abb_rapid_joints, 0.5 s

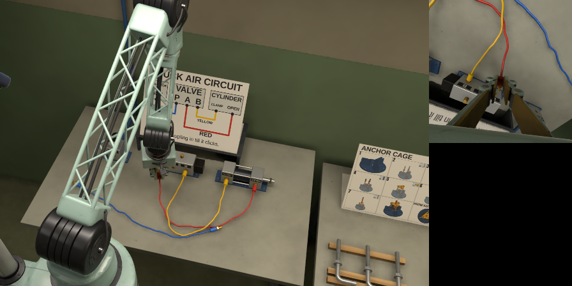R joints 9 51 143 -17 -27 -15, 561 -42 101, 22 10 -97, -36 93 1, 15. Torso joints 347. Base. Camera -427 -402 1563, 63 9 -77, 21 -98 5
MoveAbsJ [9.3,51.4,143.0,-16.5,-27.3,-14.9], vmax, fine, tool0;
g_MoveTo 15.2;
Set_torso [347.1];
Set_base [0.0,0.0,0.0];

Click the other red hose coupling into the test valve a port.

MoveAbsJ [9.2,54.5,139.9,-5.4,-27.7,-6.5], vmax, fine, tool0;
g_MoveTo 0.0;
